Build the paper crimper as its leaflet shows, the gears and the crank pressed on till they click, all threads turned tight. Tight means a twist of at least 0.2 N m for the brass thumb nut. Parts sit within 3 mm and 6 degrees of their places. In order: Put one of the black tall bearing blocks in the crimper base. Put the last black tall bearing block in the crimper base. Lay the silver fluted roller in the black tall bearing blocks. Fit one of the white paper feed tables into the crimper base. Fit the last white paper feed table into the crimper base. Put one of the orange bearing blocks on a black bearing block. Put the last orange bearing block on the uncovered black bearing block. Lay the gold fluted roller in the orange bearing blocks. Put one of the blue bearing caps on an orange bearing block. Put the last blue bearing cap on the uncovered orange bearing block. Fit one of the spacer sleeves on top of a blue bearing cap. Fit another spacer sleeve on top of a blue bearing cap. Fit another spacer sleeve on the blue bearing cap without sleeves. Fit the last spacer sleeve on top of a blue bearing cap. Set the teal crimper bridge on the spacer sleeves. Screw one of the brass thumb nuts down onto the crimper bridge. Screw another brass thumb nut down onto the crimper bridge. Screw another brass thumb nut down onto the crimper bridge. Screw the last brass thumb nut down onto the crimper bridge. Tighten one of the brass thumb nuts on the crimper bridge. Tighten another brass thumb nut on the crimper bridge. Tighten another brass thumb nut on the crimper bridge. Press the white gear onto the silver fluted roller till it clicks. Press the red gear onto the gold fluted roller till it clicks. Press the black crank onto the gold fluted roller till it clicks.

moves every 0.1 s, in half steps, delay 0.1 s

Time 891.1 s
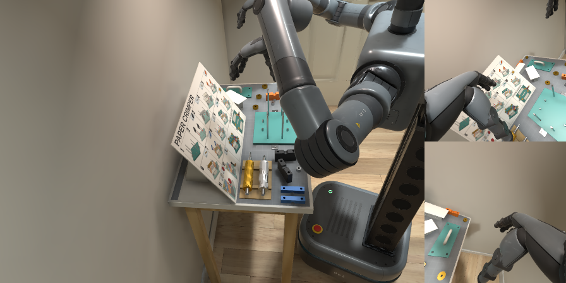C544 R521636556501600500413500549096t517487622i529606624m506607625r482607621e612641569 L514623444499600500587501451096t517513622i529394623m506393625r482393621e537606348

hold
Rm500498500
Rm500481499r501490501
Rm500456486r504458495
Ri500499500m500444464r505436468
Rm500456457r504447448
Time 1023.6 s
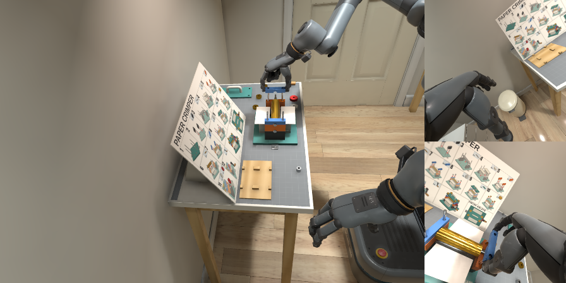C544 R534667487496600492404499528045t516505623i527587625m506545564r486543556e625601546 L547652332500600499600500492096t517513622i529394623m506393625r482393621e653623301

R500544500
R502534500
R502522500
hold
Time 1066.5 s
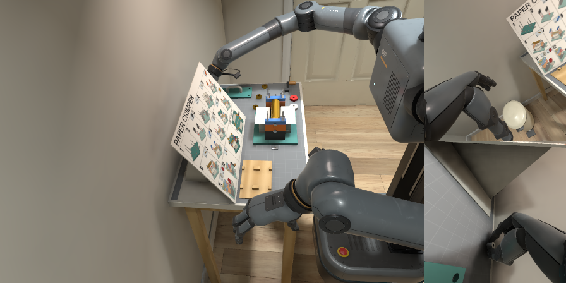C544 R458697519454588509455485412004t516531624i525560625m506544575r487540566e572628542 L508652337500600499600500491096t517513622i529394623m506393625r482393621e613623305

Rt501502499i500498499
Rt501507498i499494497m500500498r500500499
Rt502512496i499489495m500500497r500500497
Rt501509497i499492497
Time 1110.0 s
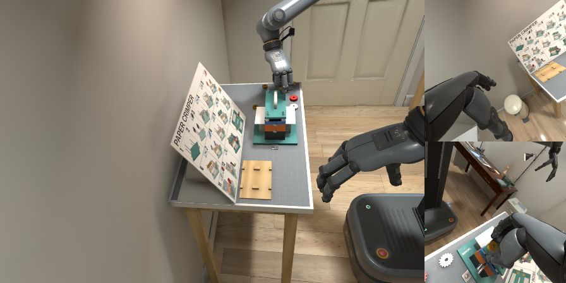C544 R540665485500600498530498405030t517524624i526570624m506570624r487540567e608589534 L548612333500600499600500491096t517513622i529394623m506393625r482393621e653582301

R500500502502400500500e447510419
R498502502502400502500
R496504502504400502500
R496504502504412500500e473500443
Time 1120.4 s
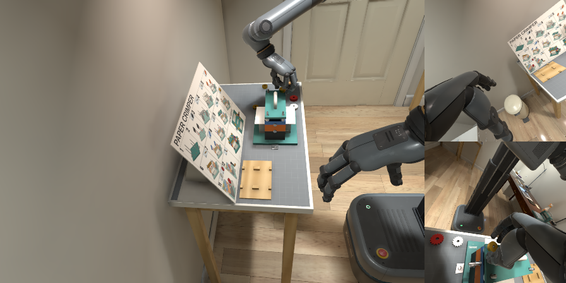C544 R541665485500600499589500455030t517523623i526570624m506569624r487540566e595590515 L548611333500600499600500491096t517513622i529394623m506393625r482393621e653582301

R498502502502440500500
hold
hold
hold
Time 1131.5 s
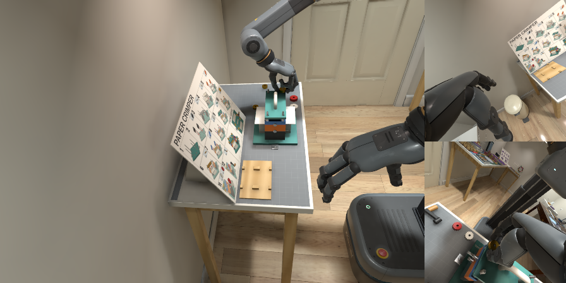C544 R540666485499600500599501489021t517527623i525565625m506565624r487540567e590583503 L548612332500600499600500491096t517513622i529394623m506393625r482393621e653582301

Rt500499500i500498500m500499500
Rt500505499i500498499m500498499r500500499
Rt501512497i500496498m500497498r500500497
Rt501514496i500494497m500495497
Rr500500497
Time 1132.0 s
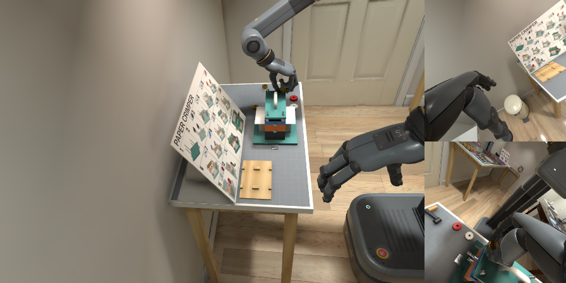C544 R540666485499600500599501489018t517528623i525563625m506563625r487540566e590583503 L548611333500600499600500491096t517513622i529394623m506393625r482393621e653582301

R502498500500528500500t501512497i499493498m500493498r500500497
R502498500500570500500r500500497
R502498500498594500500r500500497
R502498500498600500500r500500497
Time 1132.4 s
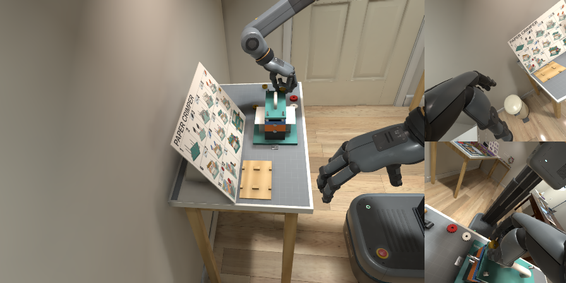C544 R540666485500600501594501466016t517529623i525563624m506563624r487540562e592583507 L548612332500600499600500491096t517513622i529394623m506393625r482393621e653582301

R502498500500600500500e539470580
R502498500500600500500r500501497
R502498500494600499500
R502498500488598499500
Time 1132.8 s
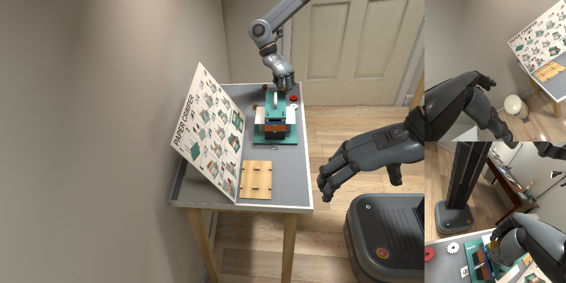C544 R540666485500600501546501411016t516529623i525562624m506562625r487541559e600578524 L548612333500600499600500491096t517513622i529394623m506393625r482393621e653583301

R502498502484598500500
R502500502482600502500r500501499
R502500500488600503500
R502498498496598502500
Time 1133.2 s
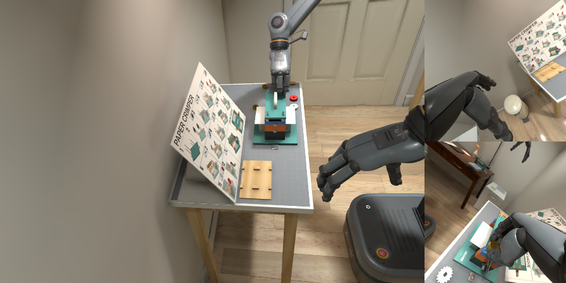C544 R540666485497599490464490407016t516529623i525562624m506563625r487542557e618575543 L548611333500600499600500491096t517513622i529394623m506393625r482393621e653583301

R502498498500598502500
R500498496500600502500
R495498494502600496500e477456476
R493496495505598487500e464472470
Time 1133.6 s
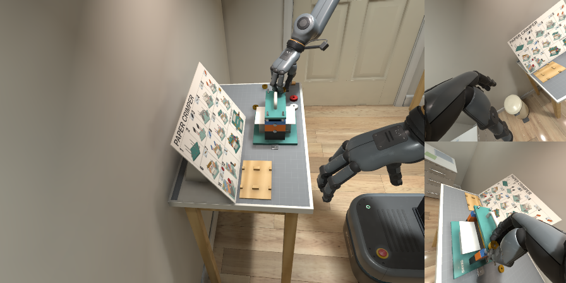C544 R540666484491599494411489456017t516529623i525562624m506563625r486542556e620566542 L548611333500600499600500491096t517513622i529394623m506393625r482393621e653583301

R496500498506598483500t503513497m500494497
R498500500505598487500
R498500500501598494500
R500500500502598498500e443510444
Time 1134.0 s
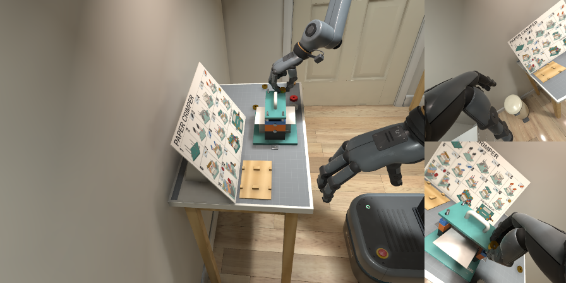C544 R540666484499600499402499519016t517529623i525562624m506562625r486542556e613565537 L548612332500600499600500491096t517513622i529394623m506393625r482393621e653583301

R500500500502600498500
R498500500502598498500
R500500498502570500500
R500500498502530500500
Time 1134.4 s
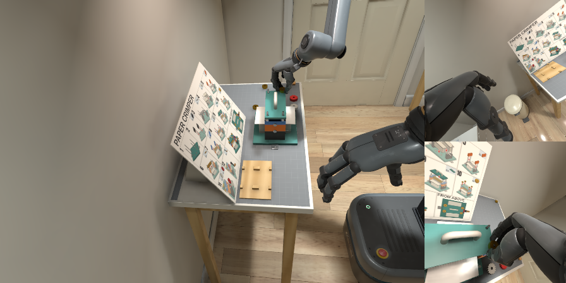C544 R540666484500600499440501580016t518529624i525562624m506562624r486542556e602569526 L548612332500600499600500491096t517513622i529394623m506393625r482393621e653583301

Re493498489
hold
hold
Rt501511497i500494499m500495498
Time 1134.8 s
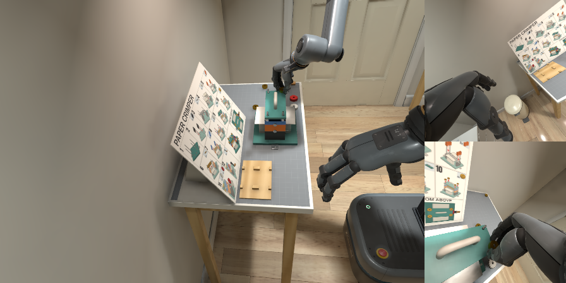C544 R540666484500600500452500588016t517529624i525562624m506562624r486542556e600569523 L548611333500600499600500491096t517513622i529394623m506393625r482393621e653582301

Rt501505499i500497500m500498499
Rt500499500i500501500m500501500
hold
Rt500498500i500502500m500502500
Rt500498500i500502500m500502500
Rt500496500i500504500m500504500
Ri500505500m500505500r500499504
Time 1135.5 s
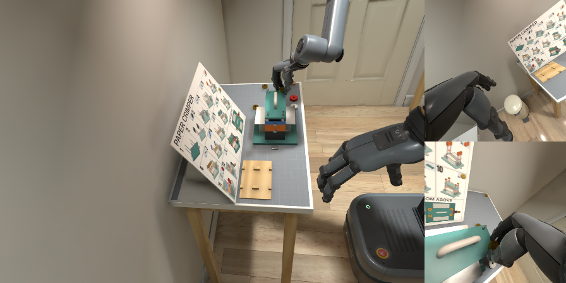C544 R540666484500600500451500587022t517526624i525565625m506565625r486542556e600569523 L548612333500600499600500491096t517513622i529394623m506393625r482393621e653582301

Rr500498506
Rr500498508
R500498500500498500500
R500496500500470500500r500500504
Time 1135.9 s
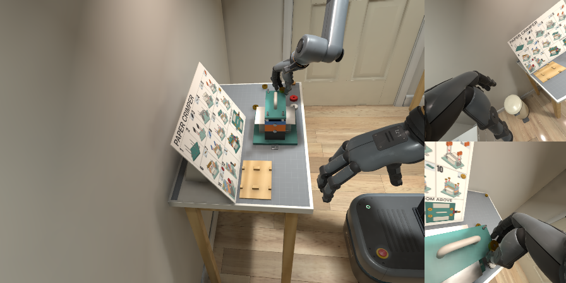C544 R540666484500600500451500587029t517524624i526570625m506570625r487540564e600569523 L548611333500600499600500491096t517513622i529394623m506393625r482393621e653582301

R500496500500432500500e533480541
R502496502500408500500t499500500r500500502
R502496502500400502500e552478554
R504498502500398504500
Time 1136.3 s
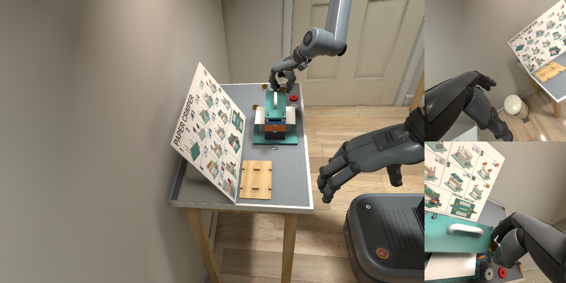C544 R540665484500600501410499544029t517523624i526570625m506570625r487540566e608565532 L548611333500600499600500491096t517513622i529394623m506393625r482393621e653583301

R504498498501398506500
R504496498498400514500e567522561
R504492502495400523500
R505494508494400519500
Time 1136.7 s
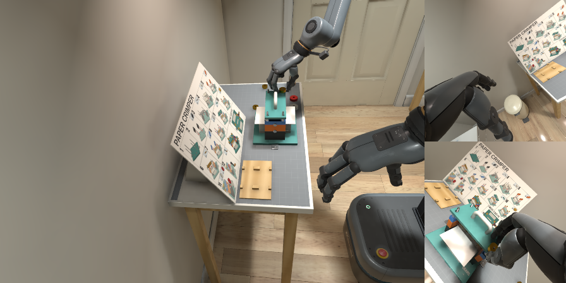C544 R540665484492600498402492480029t516523624i526570625m506570625r487540567e618566541 L548612332500600500600500491096t517513622i529394623m506393625r482393621e653583301

R505498509497400508500
R501500506498400500500
R496500502498400498500e459520476
R496502500504398496500
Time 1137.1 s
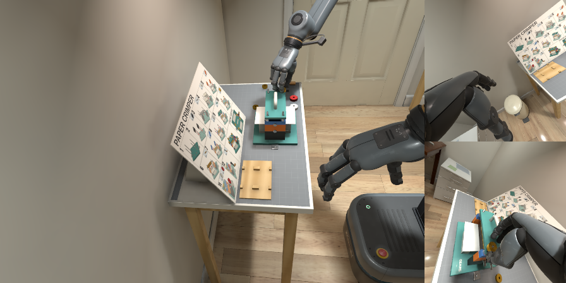C544 R540664485492599489450486415029t516523624i526570625m506570625r487540567e620572544 L548611333500600499600500491096t517513622i529394623m506393625r482393621e653582301

R498504500511400495500
R498504498518400498500
R500504498520400500500
R500502498514400500500
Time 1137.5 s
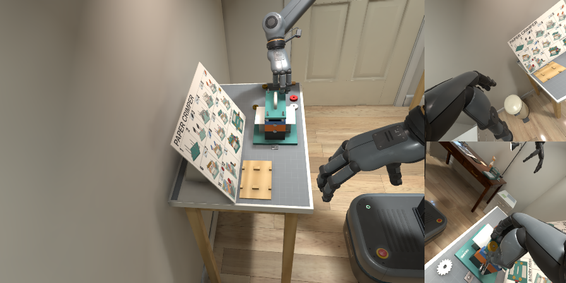C544 R541665485499600496512496401029t516523624i526570625m506570625r487540567e608574534 L548611333500600499600500491096t517513622i529394623m506393625r482393621e653582301

R498500498506400501500
R498500500502398500500
R498500500502400500500
R498500498502400500500
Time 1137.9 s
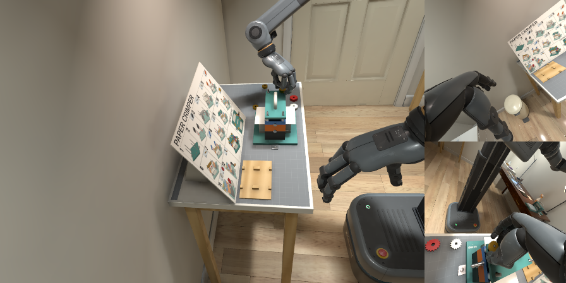C544 R540666485499600499576500435029t516523624i526570625m506570625r487540567e596580518 L548612333500600499600500491096t517513622i529394623m506393625r482393621e653582301

R498502498502400500500
R500502498502428500500
R500502498502470500500
hold
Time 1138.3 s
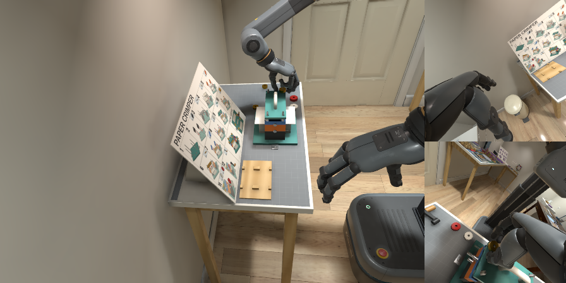C544 R540666485499600500599501489029t516523624i526570625m506570625r487540567e590583503 L548612332500600499600500491096t517513622i529394623m506393625r482393621e653582301

R500500502
Rt500502500i500498500m500499500
Rt500506500i499494500m500495500
hold
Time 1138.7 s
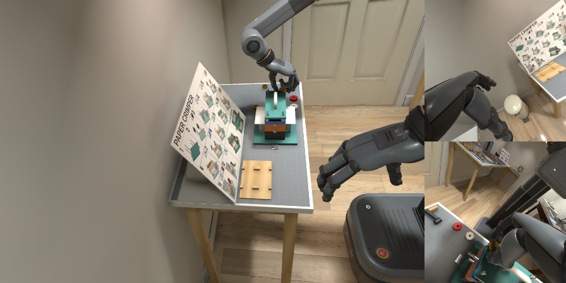C544 R540666485499600500599501489026t516525624i525568625m506568625r487540567e590583503 L548611333500600499600500491096t517513622i529394623m506393625r482393621e653582301

Rt500505500i499494500m500495500
Rt501500500i499494500m500495500
Rt500499500i499494500m500495500
Rt500504499i500497499m500499499
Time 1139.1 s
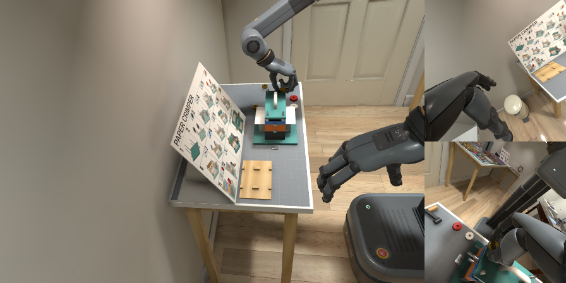C544 R540666485499600500599501489019t517527624i525562625m506564625r487540567e590583503 L548611333500600499600500491096t517513622i529394623m506393625r482393621e653582301

Rt501511497i500497498m500498498r500500498
Rt501515496i500496498m500497498r500500497
R500500500500528500500t501511497
R502498500500568500500r500500497
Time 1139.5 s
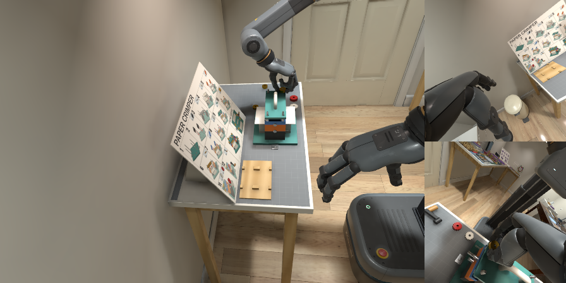C544 R540666485499600501599501486017t517529623i525562625m506564624r487540565e590583503 L548612333500600499600500491096t517513622i529394623m506393625r482393621e653582301

R504498500498594500500t501509498r500500497
R502500500498600500500e528480573
R502498500498600500500t501511497r500500497
R502498498500600500500t501512497i500494498m500495498
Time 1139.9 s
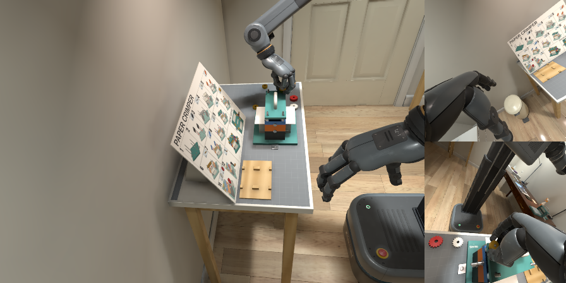C544 R540666485500600501569500427017t516529623i525562625m506564624r487540561e595581515 L548611333500600499600500491096t517513622i529394623m506393625r482393621e653583301

R500498500494600499500t502513497i499493498m500494498r500500497
R500498500488600499500r500501497
R500498502484600500500
R502500502484598502500
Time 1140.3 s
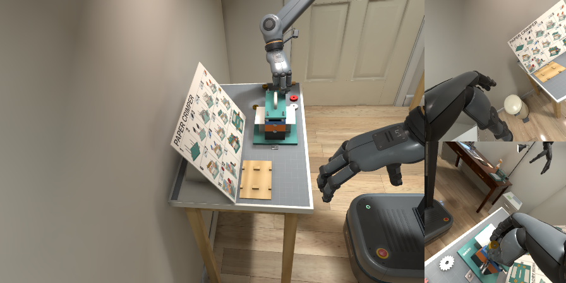C544 R541666485500600496501496400017t517529623i525562625m506563625r487541558e606576532 L548611333500600499600500491096t517513622i529394623m506393625r482393621e653583301

R502500500488598503500r500501499
R502498498496600504500
R500498498500600502500
R498498496500598502500
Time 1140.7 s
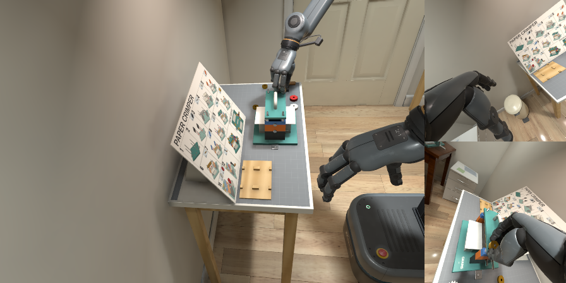C544 R541666485493599492433489427017t517530623i525562625m506564625r487542557e620573544 L548611333500600499600500491096t517513622i529394623m506393625r482393621e653583301

R495498494502598496500e479460478
R492496497505600487500e464474470
R494498501506600483500e458492466
R496500502505598487500
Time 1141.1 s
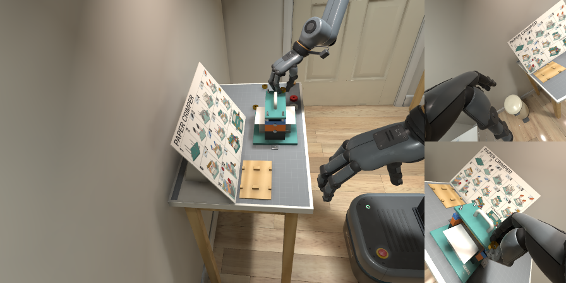C544 R540666484496600498400496491017t516529624i525562625m506563625r487542557e618565541 L548611333500600499600500491096t517513622i529394623m506393625r482393621e653582301

R498500502501598494500e446506452
R498500502502600498500
R498500502502600500500e443514438
R500498502502598500500
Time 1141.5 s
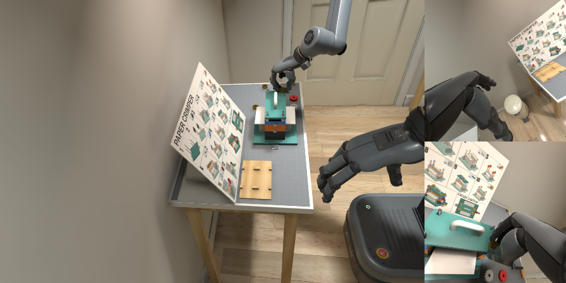C544 R540666484500600499421500561017t517529624i525562625m506563625r487542557e607567532 L548611333500600499600500491096t517513622i529394623m506393625r482393621e653582301

R500498502502570500500
hold
R502498502t501512497r500501500
R502498502500500500500t500509498i500496499m500496498
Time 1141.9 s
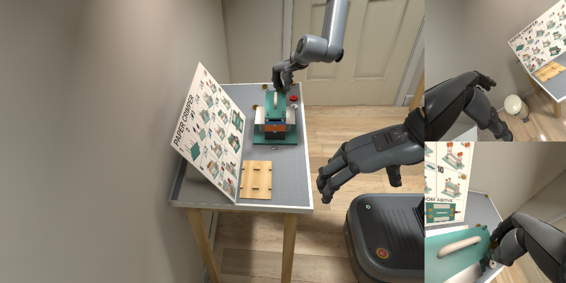C544 R540666484499600500451500587017t517529624i525562625m506563625r487542557e600570523 L548612333500600499600500491096t517513622i529394623m506393625r482393621e653583301

Rt500510497i500495498
Rm500496498
Rt500505499i500498499m500498499
Rt501500500i500500501m500500501
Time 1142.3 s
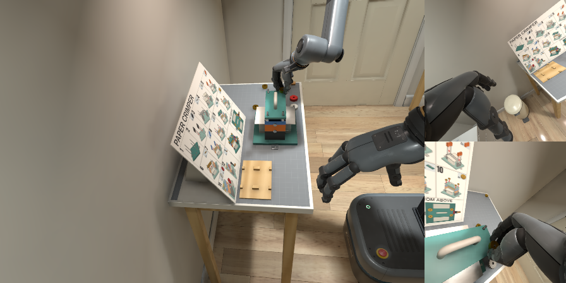C544 R540666484499600500451500587017t516529624i525562625m506564624r486543557e600570523 L548612333500600499600500491096t517513622i529394623m506393625r482393621e653583301

Rt500499500i500501500m500501500
Rt500498500i500502500m500502500
Rt500498500i500502500m500502500
Rt500496500i500504500m500504500
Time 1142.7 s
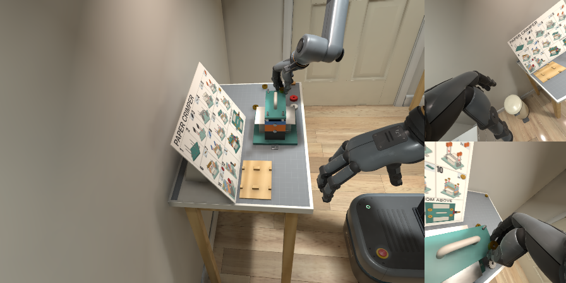C544 R540666484499600500451500587022t517526624i525565625m506565625r486543557e600570523 L548611333500600499600500491096t517513622i529394623m506393625r482393621e653583301

Rt500496500i501506500m500505500r500498504
Rt500498500r500499505
Rr500499505
Ri500501500r500499506
